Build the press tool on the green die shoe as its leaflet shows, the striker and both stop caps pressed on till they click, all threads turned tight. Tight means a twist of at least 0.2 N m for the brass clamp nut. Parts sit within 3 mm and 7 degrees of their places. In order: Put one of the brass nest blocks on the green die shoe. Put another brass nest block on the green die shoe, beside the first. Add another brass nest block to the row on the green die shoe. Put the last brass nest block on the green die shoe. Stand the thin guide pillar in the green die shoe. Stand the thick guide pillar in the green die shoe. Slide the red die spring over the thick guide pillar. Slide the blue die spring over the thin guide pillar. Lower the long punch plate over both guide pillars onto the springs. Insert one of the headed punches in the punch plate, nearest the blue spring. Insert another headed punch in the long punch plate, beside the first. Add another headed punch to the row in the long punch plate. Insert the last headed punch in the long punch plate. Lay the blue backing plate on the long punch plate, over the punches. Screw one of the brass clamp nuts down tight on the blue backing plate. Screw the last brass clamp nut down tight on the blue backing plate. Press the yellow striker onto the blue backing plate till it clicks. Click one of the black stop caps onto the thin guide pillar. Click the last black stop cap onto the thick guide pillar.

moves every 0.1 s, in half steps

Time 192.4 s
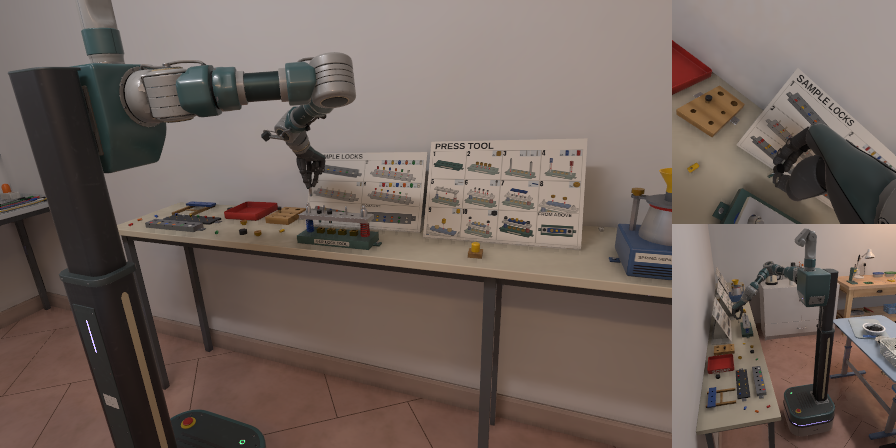C518 R476567578500600501542500591007t515535625i524557626m506556625r490543556l478541551e500492484

R587488394
R584496399
R576504408
R561518425
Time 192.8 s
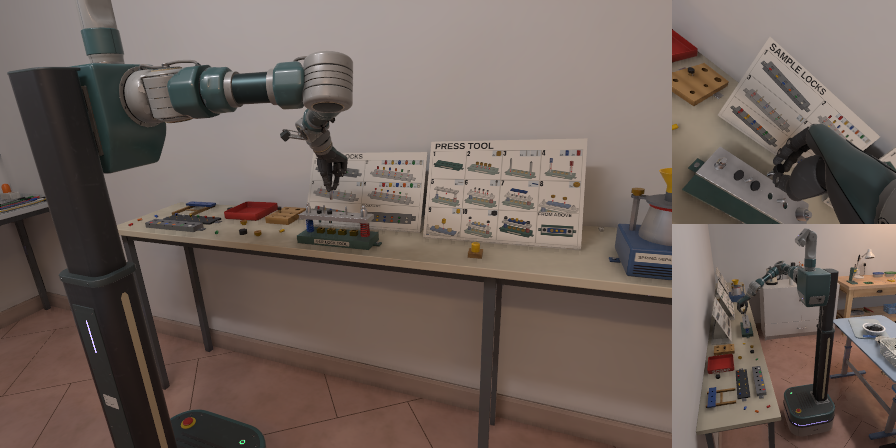C518 R495567556500600501542499591007t515535625i524557626m506556625r490543556l478541551e498493457

R545532444
R527538466
R511534484
R499522496
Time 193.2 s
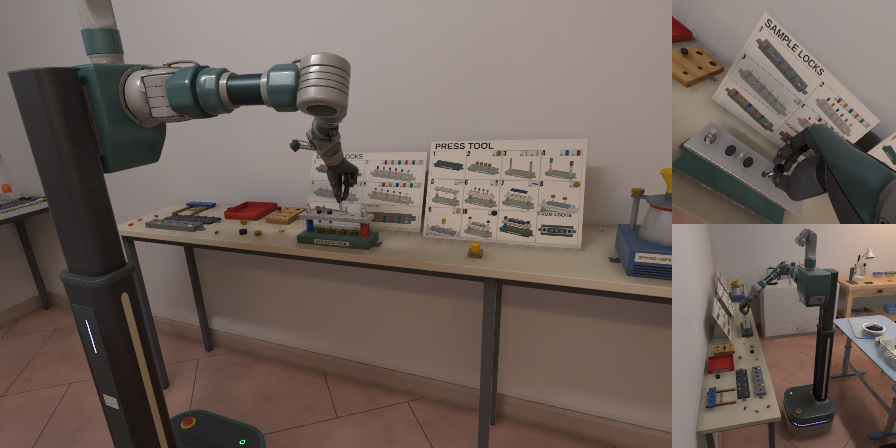C518 R500573550500600500542500591007t515535625i524557626m506556625r490543556l478541551e496494450

hold
hold
hold
R497500500503500500500
R497502500508500504500
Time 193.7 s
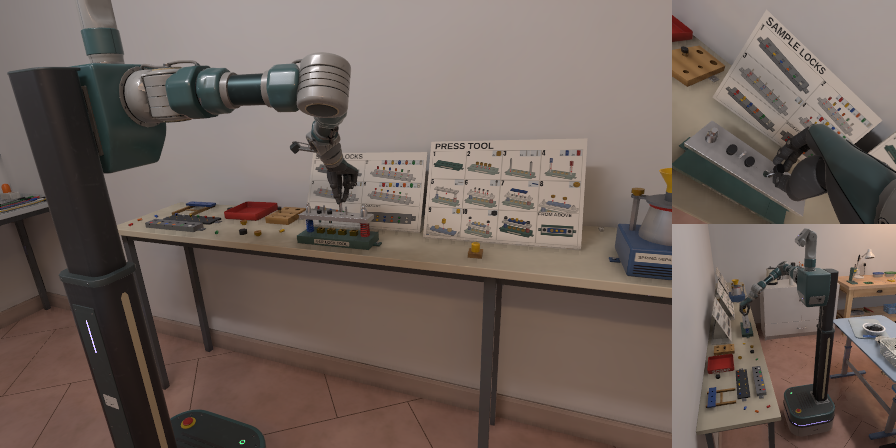C518 R500574550500600501542499591007t515535625i524557626m506556625r490543556l478541551e496494451

R496504498509500505500
R496506498
R497508500
R497508500
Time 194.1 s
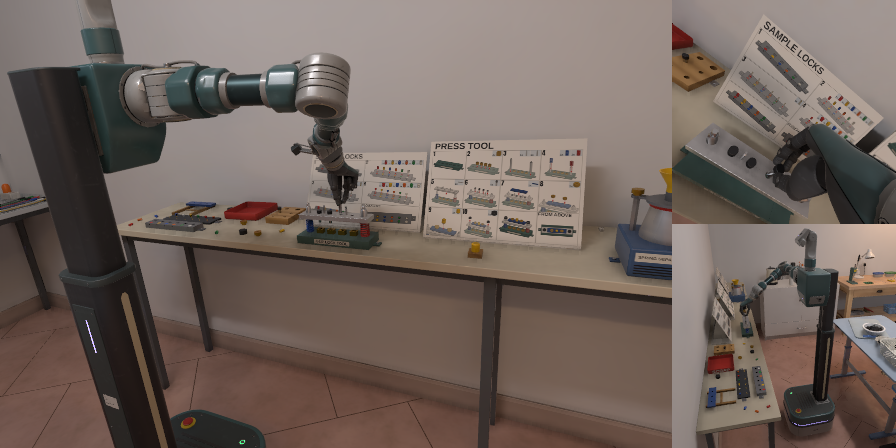C518 R500576550497600505542497591007t515535625i524557626m506556625r490543556l478541551e496495450

R497506500
R496506498
R496508498
R497510500
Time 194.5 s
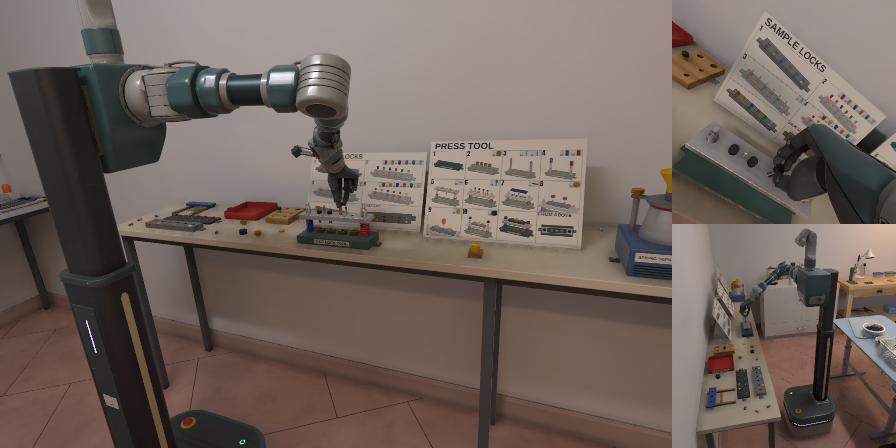C518 R500577550497600505542497591007t515535625i524557626m506556625r490543556l478541551e496495450

R497510500
R497510500
R496510498
R497510500
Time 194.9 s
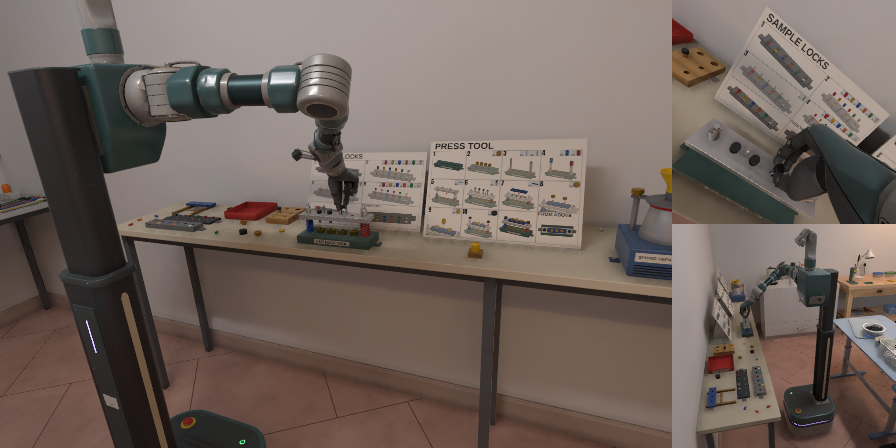C518 R500580550497600505542497591007t515535625i524557626m506556625r490543556l478541551e497495451

R497510500
R497510500
R497510500
R496512498
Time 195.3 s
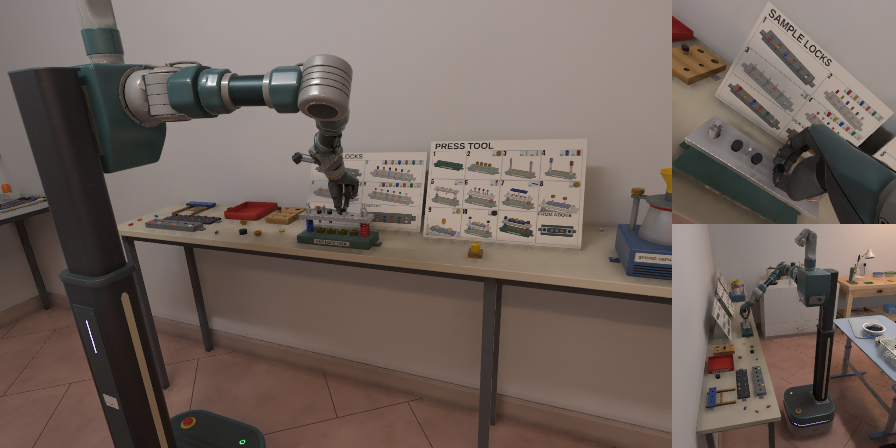C518 R500582550497600505542497591007t515535625i524557626m506556625r490543556l478541551e497495453

R496510498
R497506500
hold
R497498500
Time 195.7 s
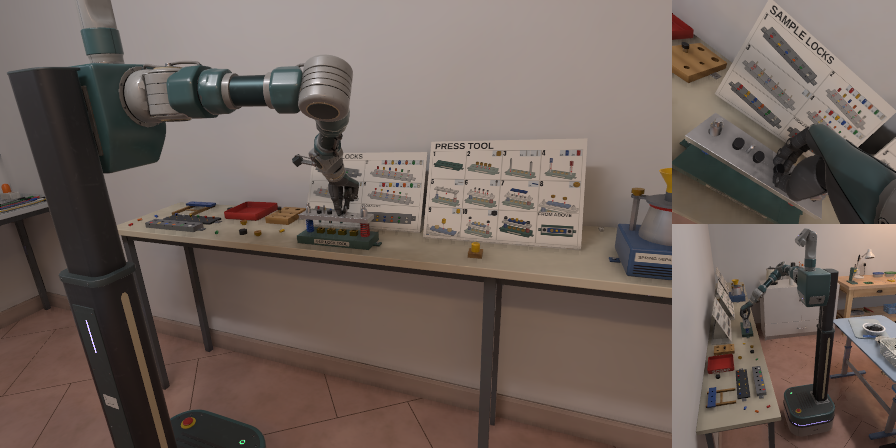C518 R499584550497600505542497591007t515535624i524557626m506556625r490543556l478541551e497496453

hold
hold
hold
Ri497488495m500496498
hold
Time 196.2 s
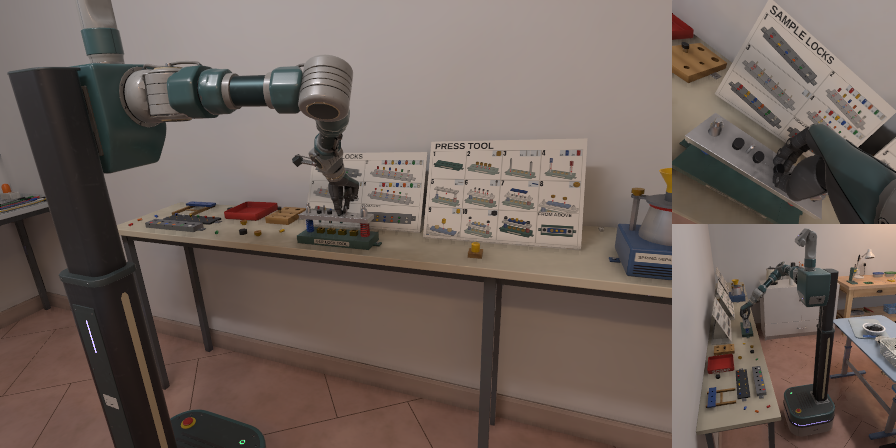C518 R500583550497600505542497591007t515535624i524557626m506556625r490543556l478541551e497496453

Rt502509498i498493498m500498499
Rt500502500i500499500m500499500
Rt500499500i500501500m500501500
Rt500499500i500501500m500502500
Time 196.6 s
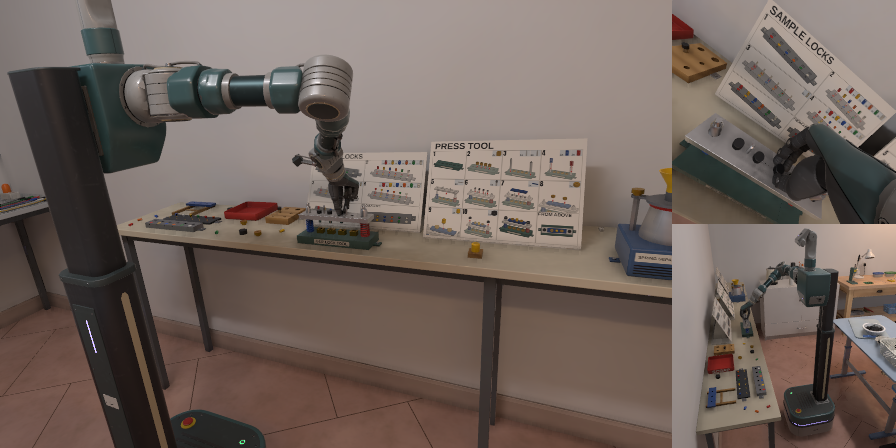C518 R499583550497600505542497591009t514534625i525559627m506557625r490543556l478541551e497496453

Rt500498500i500502500m500502500
Rt500498500i500502500m500503500
Rt501493499i500511499m500508500r500498502l500499501
Rt501486499i499513499m500513500r500499504l500499503
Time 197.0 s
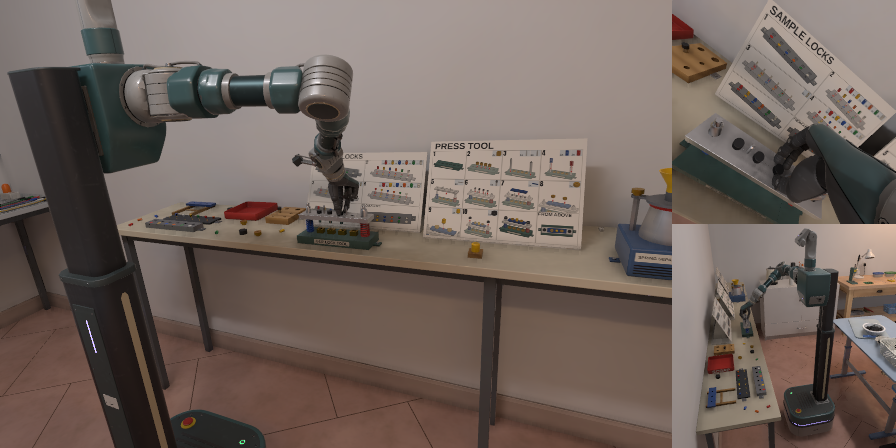C518 R499583550497600505542497591016t514531625i525562626m506561625r490543556l478541551e497496453

Rr500498507l501497504
Rt500494500i499504499l501499505
Rr500500504
Rr500500502l500500502
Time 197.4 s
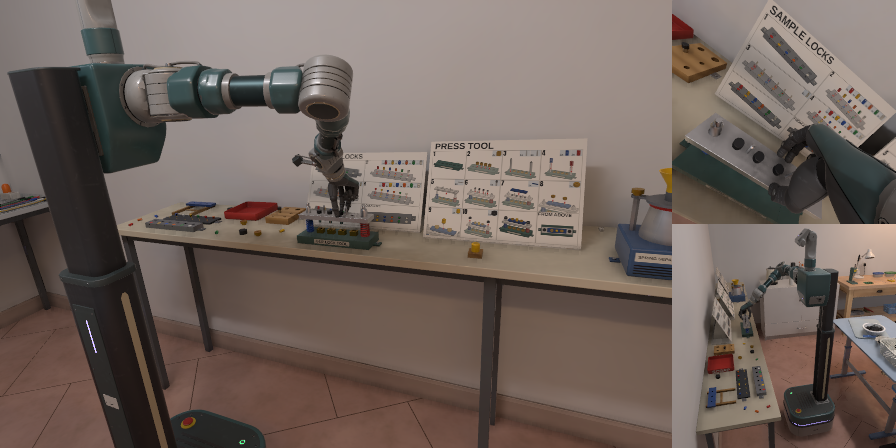C518 R499583550497600505542497591037t515520624i523572625m506572625r490541563l479539557e497496453

Rt500501500r500500502l500500502
R497498500
R497490500r500500502l500500502
R497474500r500499501
R492460506
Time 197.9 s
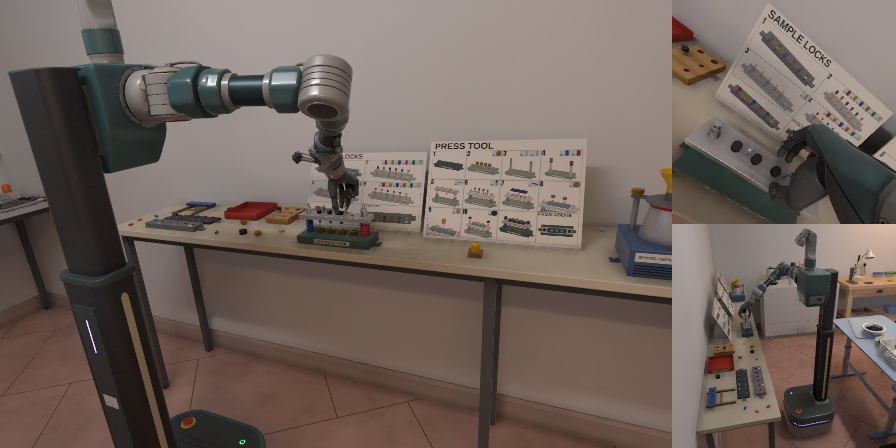C518 R499580550497600505542496591036t515521624i523572625m506572625r490540566l478539559e497495452

R477452523
R460454549
R439462575499500498500
R426474593
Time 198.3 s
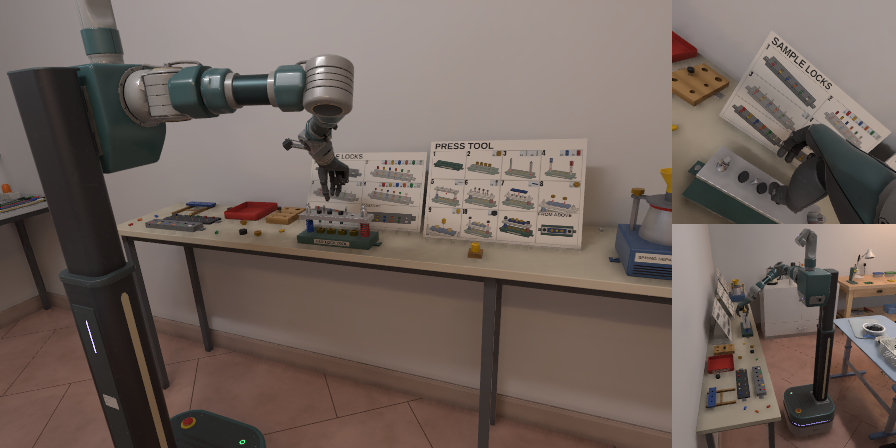C518 R491572561498600505542497591036t515521624i523572625m506572625r490540566l478539559e499495458

R417482602497500500500
R417490605497500500500e508496633
R416498604498500497500
R416502604
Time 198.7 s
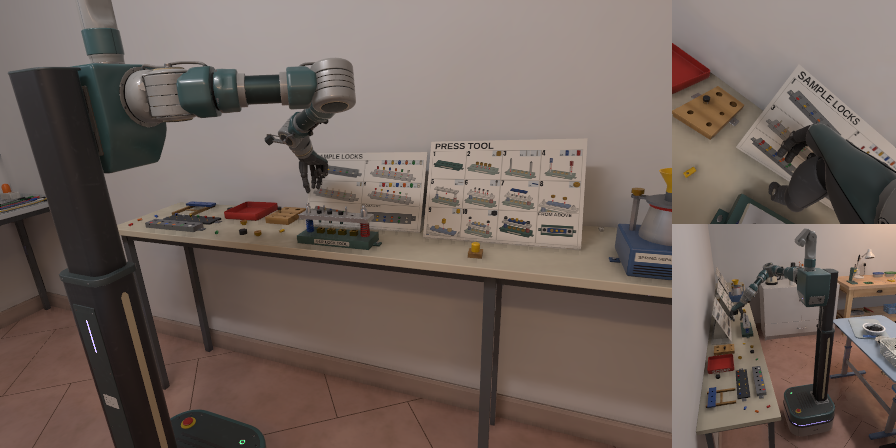C518 R475571582499600502542498591036t515521624i523572625m506572625r490540566l478539559e500494485

R415506602499500498500
R417510602
R417516602499500498500
R418522600e444518620
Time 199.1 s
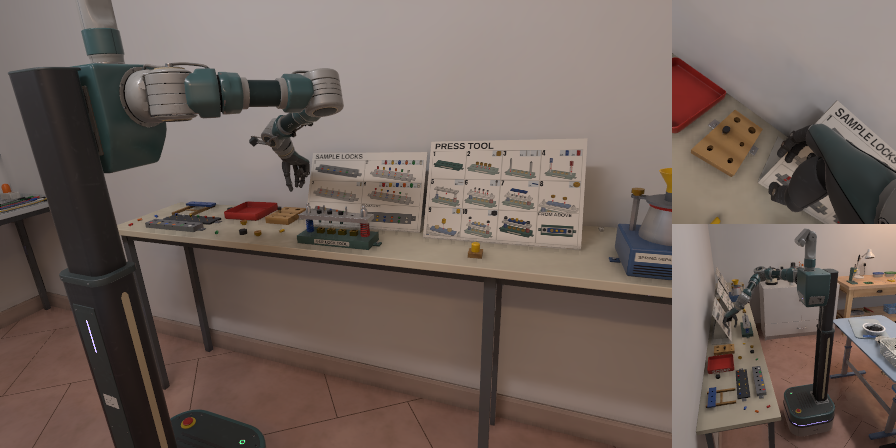C518 R458574603499600501542499591036t515521624i523572625m506572625r490540566l478539559e493498511

R419528598499500498500
R424536592
R432542581
R446548565
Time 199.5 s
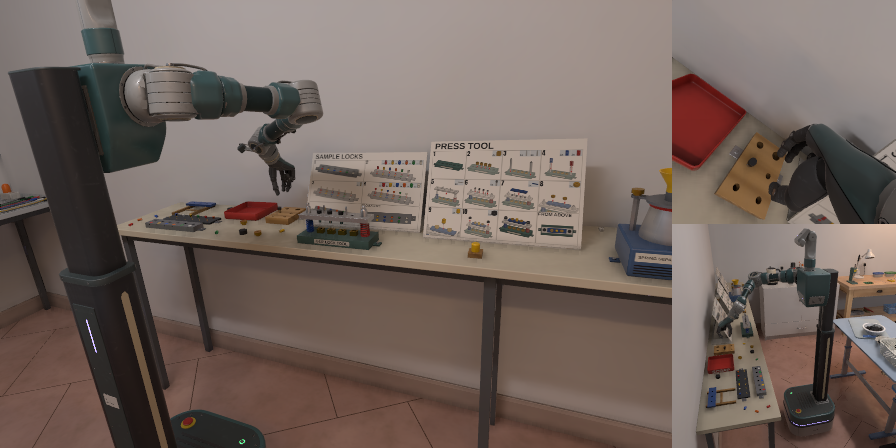C518 R445580619499600500542501591036t515521624i523572625m506572625r490540566l478539559e480503532

R465550543502500499500
R480548523
R491540507
R497526502
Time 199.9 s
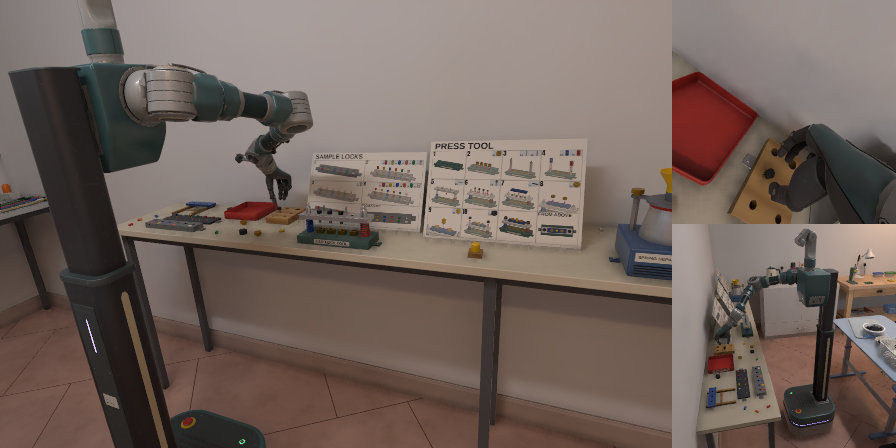C518 R440591626500600500542500591036t515521624i523572625m506572625r490540566l478539559e472509538

R499512498
R499502498
hold
hold
R499506498t500501500m500499500
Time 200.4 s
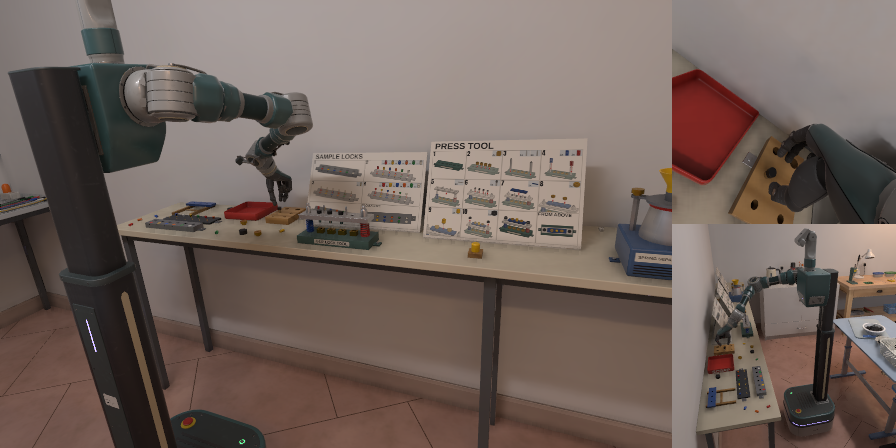C518 R440592626500600500542500591036t515521624i523572625m506572625r490540566l478539559e472510538

R499514498499500498500t500505500i500496500m500496500
R497522500
R496524498t500504500m500496500
R496522498t500504500i500496500m500496500
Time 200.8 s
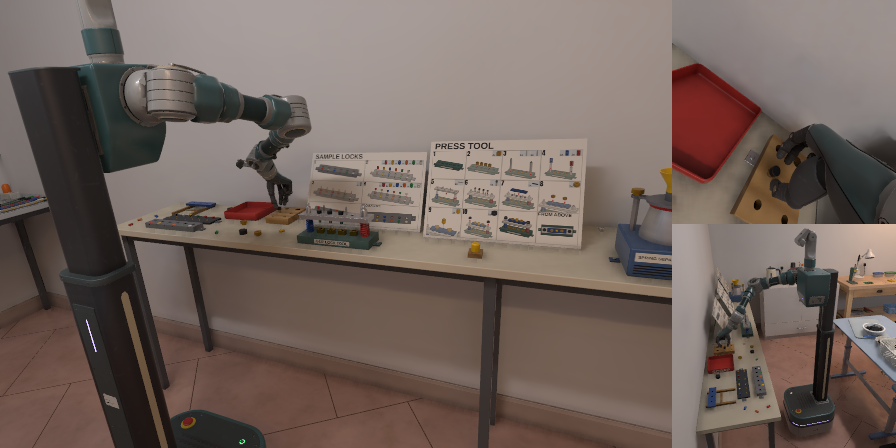C518 R440596626500600500542500591028t515526624i523568625m506568625r490540566l478539559e470512539

R499514498m500496500
R497506500t500504500i500496500m500496500
Rt500504500i500496500m501496500
Rt500504500i500496500m501496500
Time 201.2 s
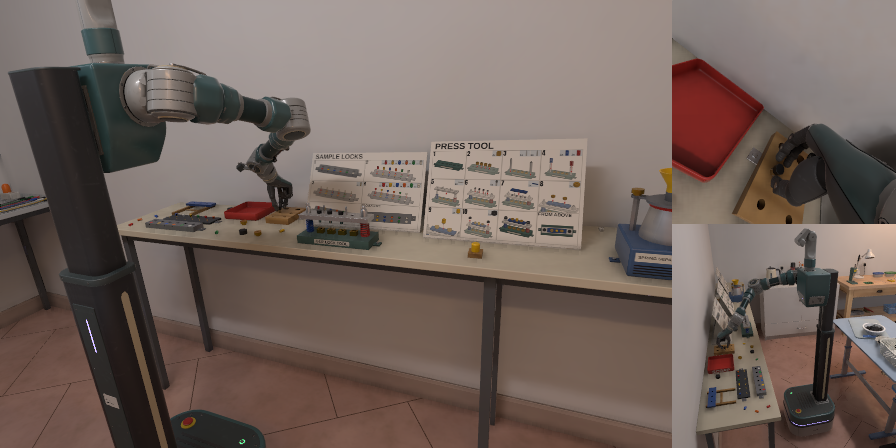C518 R440598626500600500542500591019t515530624i523564625m506563625r490540566l478539559e470514539

Rt500504500i500496500m500496500
Rt500504500i500496500m500495500
Rt499504500i500496500m500495500
Rt499499500i500496500m500495500
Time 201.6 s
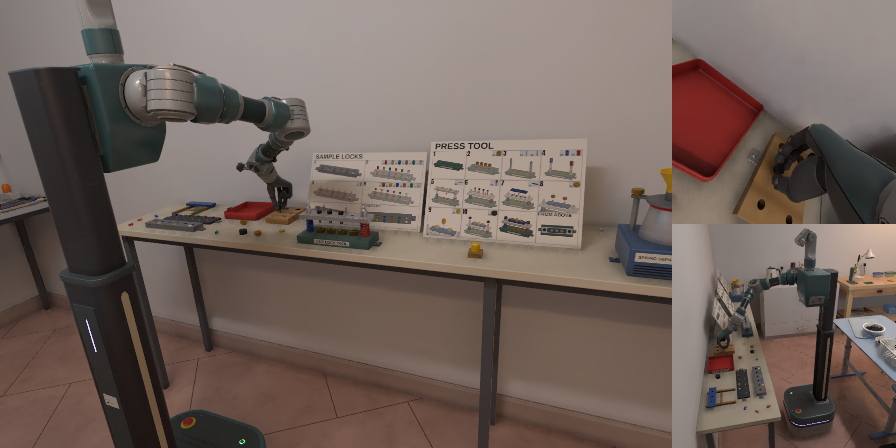C518 R440598626500600500542500591011t515533624i524560625m506558625r490540566l478539559e470514539

Rt500503499i500499500m500499499
Rt501509497i499498499m499498498r500500499l501500499
Rt502515495i499497498m499497497r500500497l501500497
Rt501514496i499495498m500495498
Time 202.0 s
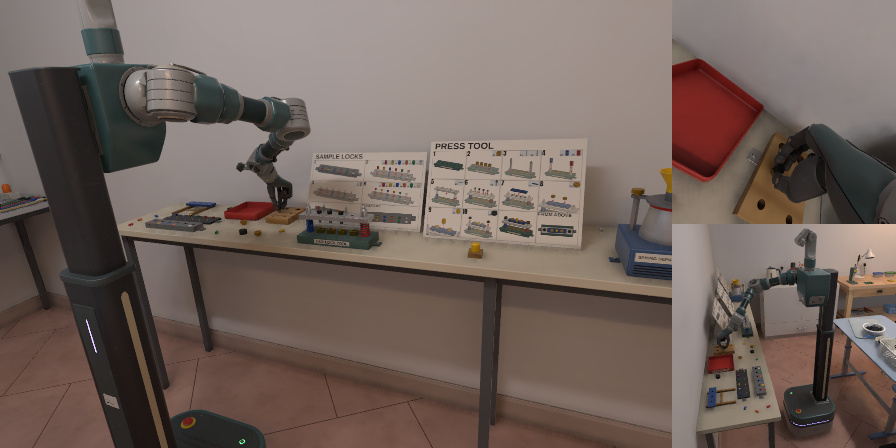C518 R440598626500600500542500591009t516535624i523560625m506557625r490540565l479539558e470514539

Ri499493497m500495498r500500497
Rt501510497r500500497l501501497
R499490498
R499474498t501511496r500500497
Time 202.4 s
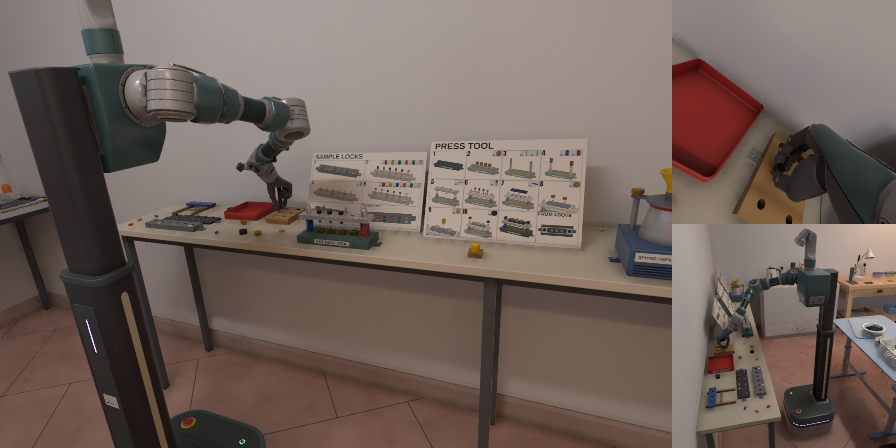C518 R440597626500600500542500591007t516536624i524560625m506557625r490540561l479540555e470513539

R499456498r500501497l500500498
R500442497
R512430480
R534420456r500501498l500501499
